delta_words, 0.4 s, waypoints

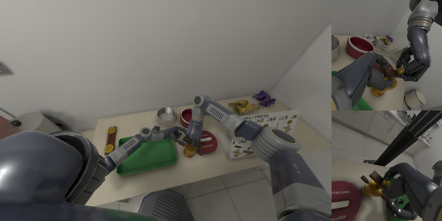R 162 587 282, 0 100 -1, -29 -1 -96, 18, tips 16 32 123, 23 64 124, 5 66 124, -10 40 63, -21 39 57. L 115 608 306, 83 30 -47, -49 0 -87, 39, tips 15 -20 124, 24 -74 125, 6 -74 125, -10 -40 66, -22 -39 60. Base. Head 20 49. Camera 760, 0 75 66, 100 0 0

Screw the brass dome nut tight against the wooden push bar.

R near 1 cw 36 close 16t501522492i499489496m500486494r500500497l501501497 L right 0 open 1t500500500i500499500m500499500l500500500 B500500500
